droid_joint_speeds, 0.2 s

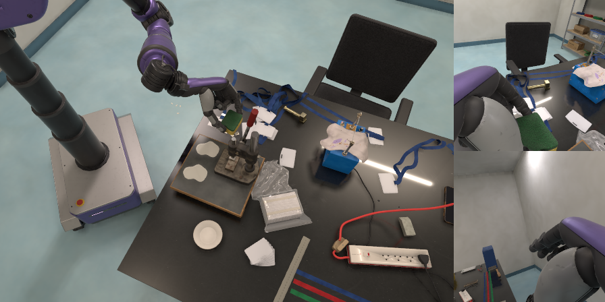R joints 15 23 -26 136 28 -51 58, 632 -16 494, 24 84 -48, 90 -1 43, 168, tips 26 -19 216, 37 182 218, 7 183 219, -22 184 213, -49 181 180. L joints -19 27 4 131 -25 -103 133, 477 709 173, 58 29 -76, 49 -87 4, 51, tips 26 -26 218, 26 -131 220, 11 -76 127, -17 -71 113, -38 -69 102. Torso joints 618. Camera 1115 429 1169, -45 18 -88, 38 93 0

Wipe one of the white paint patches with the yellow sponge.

[0.00, 0.00, 0.00, 0.00, 0.00, 0.00, 0.00, 0.00, 0.000, 0.000, 0.000, 0.000, 0.000, 0.000, 0.000, 0.000, 0.000, 0.000, 0.000, 0.000, 0.000, 0.000, 0.000, 0.24, -0.16, -0.48, -0.18, -0.39, -0.17, 0.11, 0.79, 0.000, 0.000, 0.000, 0.000, 0.000, 0.000, 0.000, 0.000, 0.000, 0.000, 0.000, 0.000, -0.001, 0.000, 0.008, 0.000]
